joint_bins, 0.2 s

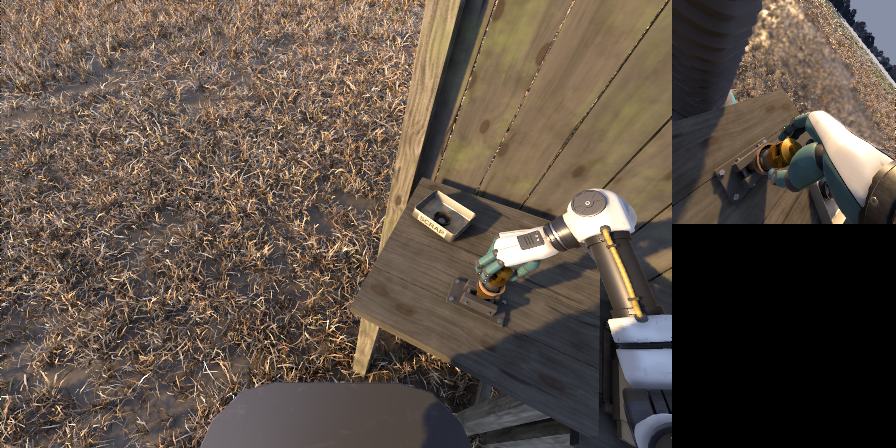R joints 14 44 94 82 -100 -76, 398 -366 140, 1 0 -100, 4 100 0, 45, tips 15 17 125, 24 77 125, 6 77 125, -10 40 66, -21 39 60. Torso joints 440. Base. Camera 67 -6 737, 63 1 -78, 1 -100 0

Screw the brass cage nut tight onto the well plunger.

135 123 121 125 114 115 121 128 128 128 128 128 128 128 128 128 128 128 128 128 128 128 128 128 128 128
